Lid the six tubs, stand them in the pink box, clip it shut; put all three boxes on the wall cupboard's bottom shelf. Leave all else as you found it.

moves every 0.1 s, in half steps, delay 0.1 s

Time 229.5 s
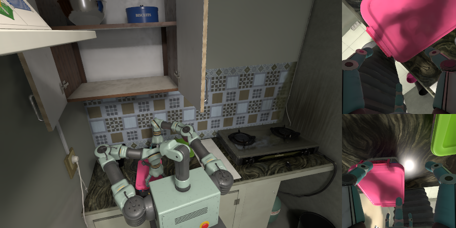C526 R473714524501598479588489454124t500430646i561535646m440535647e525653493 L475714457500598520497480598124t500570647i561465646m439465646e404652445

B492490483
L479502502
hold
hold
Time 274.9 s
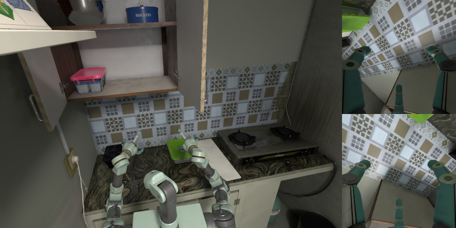C526 R517665500473508596404498473136t500424647i566538647m435538647e567720441 L435665495515509598401502515136t500576647i565462647m434462647e409726421

Re464522497
Re445530497
hold
hold
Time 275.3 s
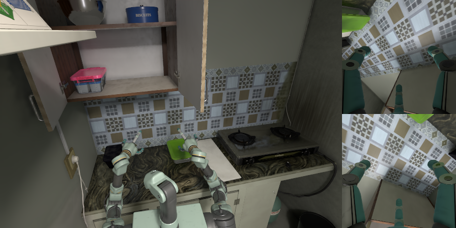C526 R517666500473508596404498473136t500424647i566538647m435538647e563723441 L435665495515509598401502515136t500576647i565462647m434462647e409726421

hold
hold
hold
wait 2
R520528522502492488500e545520478 L537520511498500508500
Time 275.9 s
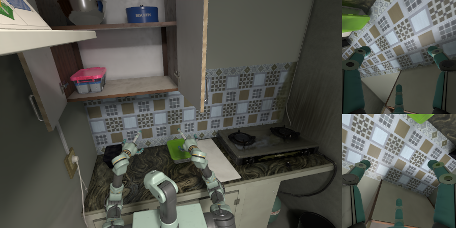C526 R517666500473508596404498473136t500424647i566538647m435538647e560724441 L435665495515509598401502515136t500576647i565462647m434462647e409726421

R544560547503486476500 L572542526499500516500
R566590570505480466500 L608562540497500524500
R578602579505478462500 L624570545499500528500
R580604581508476461500 L628572543497500528500
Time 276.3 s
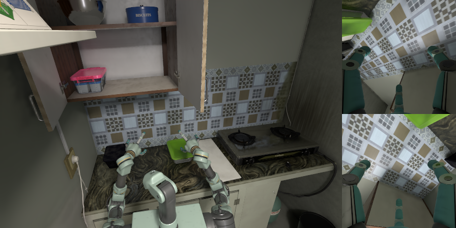C526 R520672506469510595405507468136t500424647i566538647m435538647e570728437 L442670499515510598401496515136t500576647i565462647m434462647e414728421

R578604580508476461500e603510441 L624574543497500528500
R574602580508476461500e587498452 L622572542497500528500
R570604579506476460500e570490463 L622574544499500528500
R563604573505480464500 L622574544499500528500
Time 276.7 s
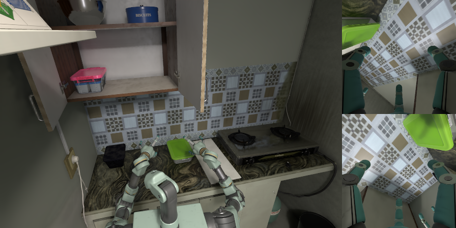C526 R532689519460515590414527457136t500424647i566538647m435538647e587730428 L461682506512514598403482515136t500576647i565462647m434462647e425731422

R554608568506482471500 L622574544499500528500
R534612556504488480500 L620574544497500528500
R517616546 L614574543497500528500
R503618537e473536491 L600578542497500524500
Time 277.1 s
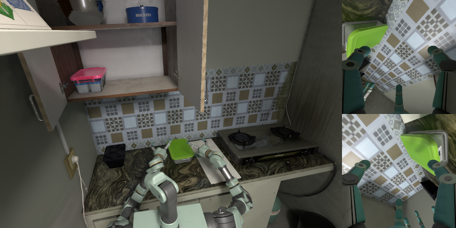C526 R541706530453520586424542450136t500424647i566538647m435538647e595728424 L480694514510517598407468515136t500576647i565462647m434462647e435732423

R496614532 L580586540498500520500
R494584521 L552596537499500514500
R496548511 L528606534
L511604529
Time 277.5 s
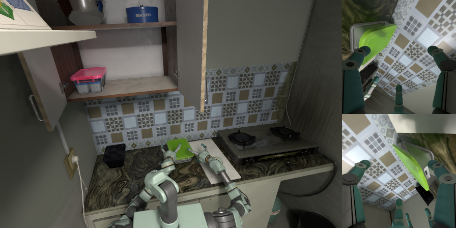C526 R541723536453520586426544449136t500424647i566538647m435538647e592733422 L493707521507520598411457515136t500576647i565462647m434462647e443731424

L499594524
L495574517
L494554511
L497532506
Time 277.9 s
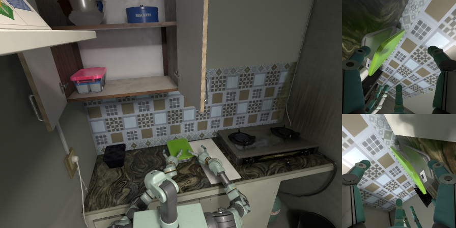C526 R541726536453520586426544449136t500424647i566538647m435538647e591734422 L495722525507520598412456515136t500576647i565462647m434462647e443734422

hold
hold
hold
hold
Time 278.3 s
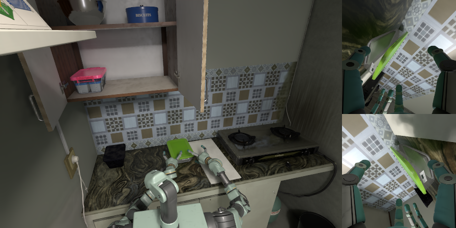C526 R541726536453520586426544449136t500424647i566538647m435538647e591734422 L495726526507520598412456516136t500576647i565462647m434462647e442735421

hold
hold
R496496497 L494496497
R494494497 L494496499
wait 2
R496496497
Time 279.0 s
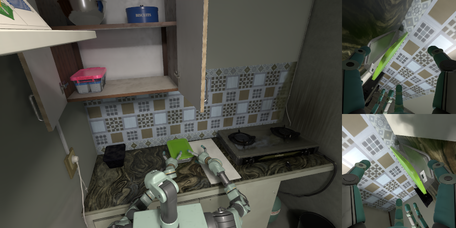C526 R541726536453520586426544449136t500424647i566538647m435538647e591734422 L494726526507520598412456516136t500576647i565462647m434462647e442735421

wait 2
R496496520 L485494534500498500500
R496496542500498500500 L472494568500496500500
R494496562 L469494584
R494496570500496500500 L473496576
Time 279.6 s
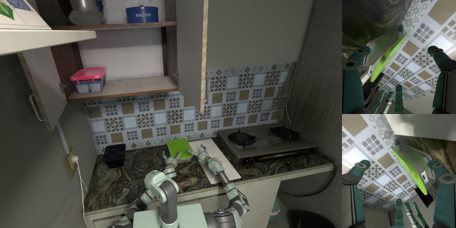C526 R540726540453520586426544449136t500424647i566538647m435538647e589732425 L492726532506520598412456514136t500576647i565462647m434462647e443730424

R492496564 L480496559
R491494555 L484494548
R488494549 L490494533
R487494544 L495496517
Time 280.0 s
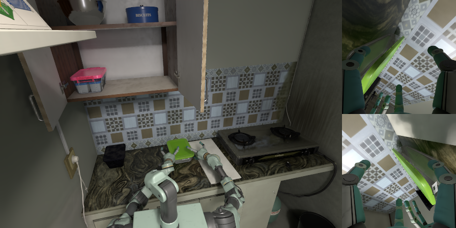C526 R539726549451520585427543448136t500424647i566538647m435538647e585727431 L489726541505520598411456514136t500576647i565462647m434462647e444725427

R480496531 L505496507
R475496513 L516498503
R473496501 L520496502
R479494492 L519496498
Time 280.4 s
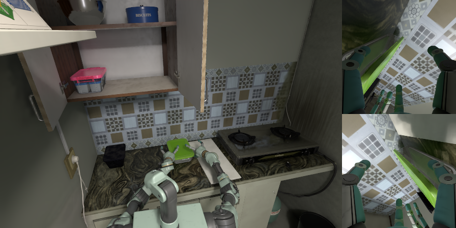C526 R537726555451520585427544448136t500424647i566538647m435538647e579724436 L489726544505520598411456514136t500576647i565462647m434462647e446722429

R485494475 L512496480
R486496455500502500500 L506496458
R490496425i497503500e533546456 L501496431500502498500
R491496400 L498496406i498496500
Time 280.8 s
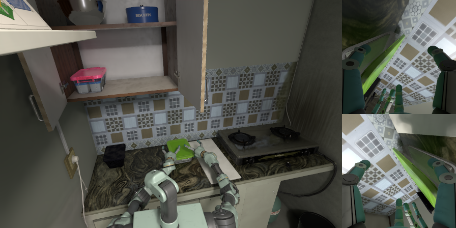C526 R535726553452520585427544448136t500424647i569535646m435538647e580725435 L492726543505520598412455514136t500576647i567465647m434462647e447723428

R496496383500502502500 L501494390i498495500
R502494376i496505501 L505496379500502498500
R507496371502502502500 L512496376i497494500
R511496370i495506501e549552414 L517496373500502498500i496494500
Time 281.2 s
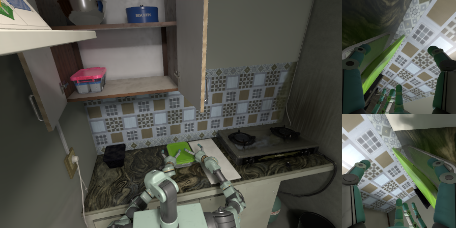C526 R535726536453521586426545449136t500424647i568535646m435538647e589736421 L492726526506520598412455515137t500576647i568465647m434462647e441737420

R516496369i495506501e548546412 L521496372i496493500
R516496369500500502500i494507500 L523496370501502496500i495493500
R518496369 L523496370i495493500
R516496369i494508500 L523496370i495493500
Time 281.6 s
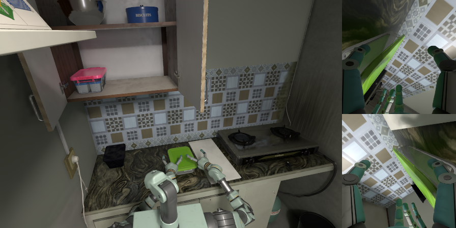C526 R538726519454520586426545450136t500424647i568536647m435538647e595741411 L495726510507520598412455516137t500576647i568464646m434462647e441745413

R516496369499500504500e547522405 L523498370i494492500
R515496372i493507500e541520406 L523498374
R510496398i493507500e530516422 L520496398i494492500
R508496428e523506445 L512496429i494492500
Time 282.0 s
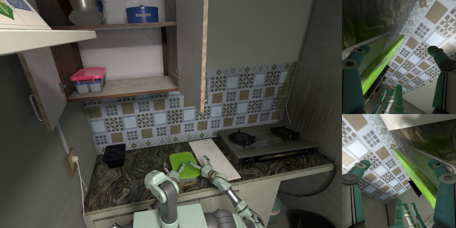C526 R542726500454520586426545450136t500424647i567537646m435538647e604744397 L498726491507520598412455516136t500576647i567463646m434462647e445754403

R518496463 L490496455i493492500
R533496486i493508501 L469498473
R555496503501500506500 L443498481503500494500e448512486
R566494515502502509500i495504501 L429494488505500493500
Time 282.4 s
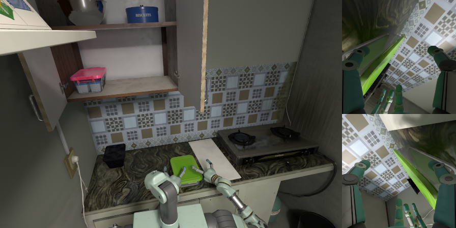C526 R545726492454520586426545450136t500424647i564541646m435538647e608744389 L498726482507520598412455516136t500576647i564459646m434462647e446758398

R552492535506502513500i501497500 L433490511510498490500i501503501
R526488554509502518500i504494500 L450488537515498487500i504506501
R505488558509502518500i505494500 L468490551515496487500i504506500
R494490550508502514500 L481492547512498490500i503504500
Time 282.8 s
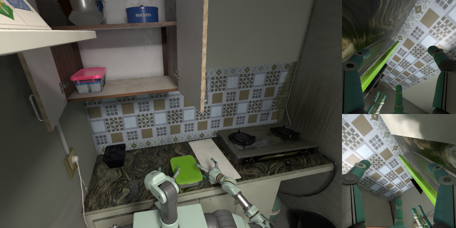C526 R553725496453516587423542451135t500424647i562542647m435538647e613739388 L489725483508516598410458514136t500576647i563458647m434462647e436759397

R494492529504502509500 L490494531507498493500
hold
L498494502502500498500
hold
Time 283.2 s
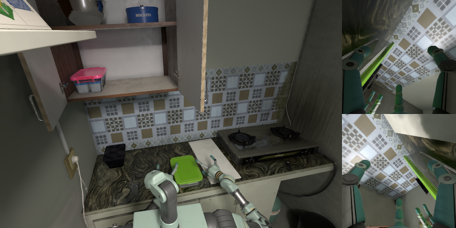C526 R552724503453510588420538453136t500424647i566538647m435538647e610741392 L486724489507511599408462511136t500576647i566462647m434462647e433757399

R498496500
hold
R493498503 L501498504
R473498521e466518530 L516498532
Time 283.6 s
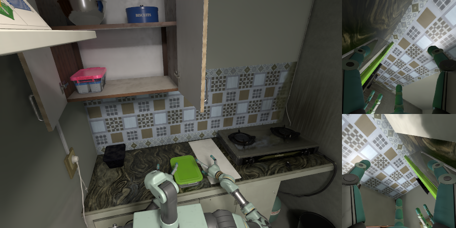C526 R552724503453510588420538453136t500424647i566538647m435538647e609741392 L486724489508510599408462511136t500576647i566462647m434462647e433757399

R453498544500502500500 L532498563
R441496560 L533498580
R445496561 L527498579
R455496542 L522496555
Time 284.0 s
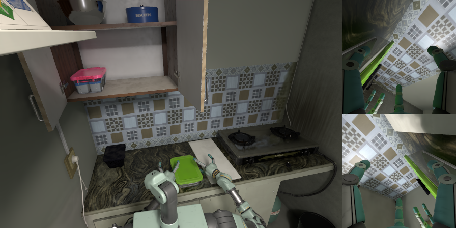C526 R547724508454510588420537454136t500424647i566538647m435538647e603744398 L490724496507510599408462511136t500576647i566462647m434462647e436754403

R466494518 L521494529
R477492502 L517492509
R486488497 L510490500i499499500
R491480496 L506480499
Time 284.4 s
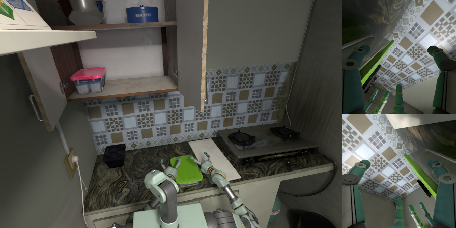C526 R542724514454510588420538454136t500424647i567536647m435538647e597745403 L493724504507510599408462511136t500576647i568464647m434462647e439750407

R493468496i497503500 L502468498500502498500
R494452497 L502452498i496496500
R495436495i496504500 L501436496
R489412494i496505500e498472540 L495414495
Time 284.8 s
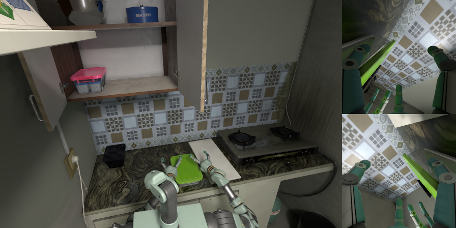C526 R541721514454510588420539454136t500424647i569535646m435538647e597744405 L493721504507511599409461511137t500576647i569465646m434462647e440749409

R477398491i495505500e488470551 L483396493i495495501
R449396488i495506500 L455394489i495494501
R420406484 L428404484i494494501
R394418479i495507501 L402418479i494493501e444478517
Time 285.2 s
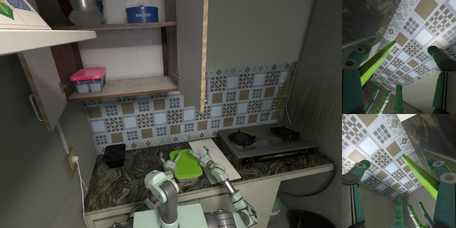C526 R539708513454510588420539454136t500424647i568535646m435538647e597740411 L491708504508511599409461511136t500576647i568465646m434462647e441745413

R378424476i494508501 L387428476e428482512
R372428475 L381430475i494492500e421482509
R372432475i493508500 L381434475e421480507
R379438474i493508500 L390438477501500496500i494492500e425480506
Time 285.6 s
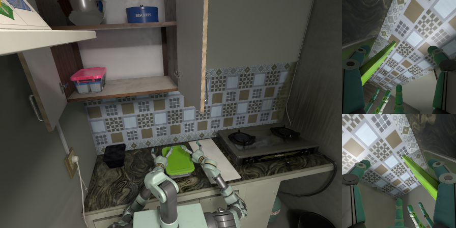C526 R524697511455511588420539454136t500424647i568536646m435538647e585739421 L476697501508511599409461511136t500576647i567464647m434462647e432742415

R392444477i493508500 L403444477i494492500
R412456481 L424454481i494492500
R434466485i494509500 L446466485i493491500
R458478488499498504500i494509500 L469478490
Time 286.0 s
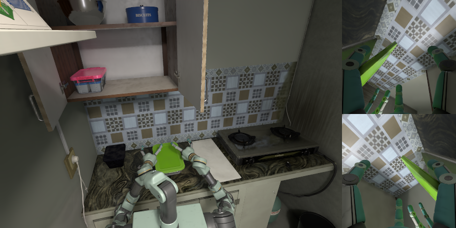C526 R508689508455511589420539454135t500424647i566537646m435538647e571737430 L460689498507511599409461511136t500576647i567463647m434462647e421739416

R475486491
L499492494503500496500
Ri493509500
Li493491500
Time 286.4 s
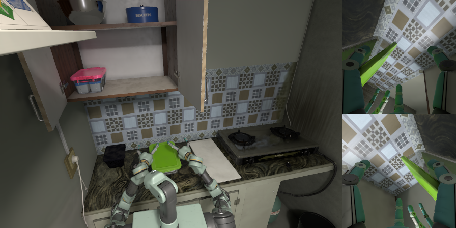C526 R504687507455511588420540454136t500424647i566537646m435538647e567735433 L455687497507511599409461511136t500576647i566463647m434462647e417737416

hold
Li493490500
R493490495i493509500e490500498 L507490497e504494499
R493478495e490490498 L507478497e504484499
R493464495e490474498 L507464497e504468499
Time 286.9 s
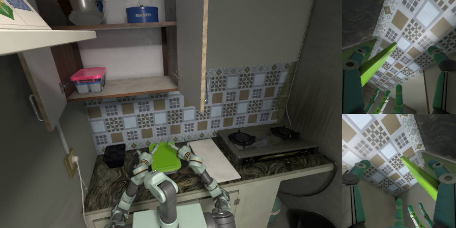C526 R504686507455511588420540454136t500424647i566537646m435538647e567735433 L455687497507510599409460510136t500576647i566462647m434462647e417737416

R493448495i493510500e492458498 L507448497e504454501
R493434493e491446502 L507434495e506442503
R491428492i492510500e493438505 L507426495e507436505
R491426492e493438505 L507426495e507436505
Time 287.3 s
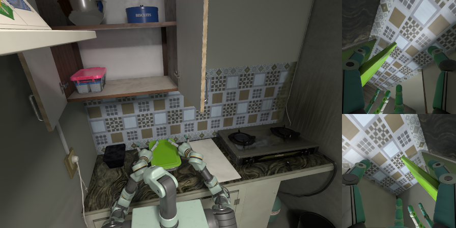C526 R504678507455511588420540454136t500424647i566538646m435538647e566727433 L455678497507510599409460510136t500576647i566462647m434462647e418729417

R491430494e493440503 L507430497e506438503
R493434495e494442501 L507434497e504440501
R493438495e493446496 L507438497i493490499e502442498
R493438495e493446496 L507438495e502442498
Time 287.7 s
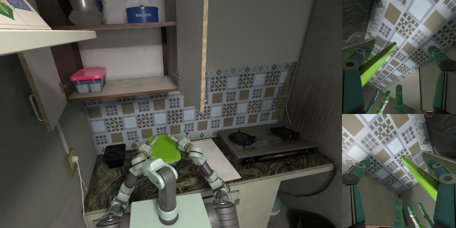C526 R504669507455511588421540454136t500424647i566538647m435538647e566719434 L455669497507510599409460510136t500576647i566462647m434462647e418721417

R491438494e493446496 L507438495e502442498
R491436494e494444499 L507438495i493491500e504442499
R491438494e494444499 L507438497e504444499
R491438494e494446497 L507440497e504444499
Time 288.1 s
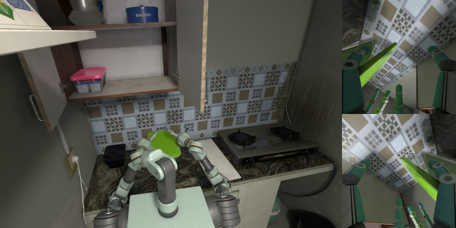C526 R504660507455511588420540454136t500424647i566538647m435538647e566710434 L455660497506510599409460510136t500576647i566462646m434462647e418712417

R491440494e493446496 L507440497e504444499
R491438494e493446496 L507438495e504442499
R491438492e493446496 L507436495e504442499
R491438492e493446496 L507438495e502442498
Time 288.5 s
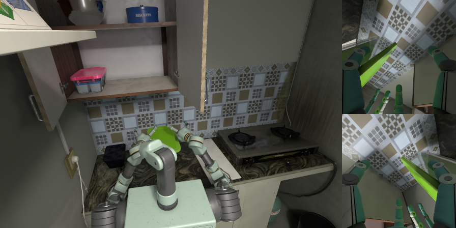C526 R504651508455511588421540454136t500424647i566538647m435538647e566701434 L455651497506510599409460510136t500576647i566462646m434462647e418703417

R493446493e495452493 L507446495e501448494
R493460495e496464491 L507460495e500460492
R493476495e496480491
Re493494495
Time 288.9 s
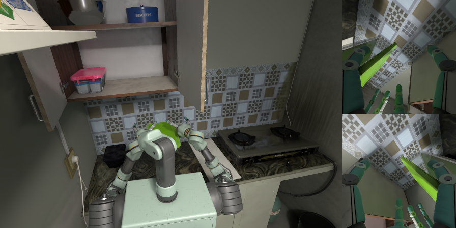C526 R504643507455511588421540454136t500424647i566538647m435538647e566693433 L455643497506510599409460510136t500576647i566462646m434462647e418695417

hold
R491496494 L507496497
hold
hold
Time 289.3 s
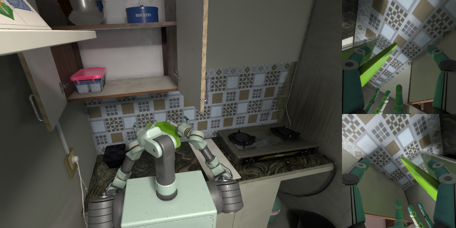C526 R504643507455511588421540454136t500424647i566538647m435538647e566692432 L455643497507510599409460510136t500576647i566462646m434462647e417694416

hold
Li492491501
Le525510499
Le546520495
Le558524493
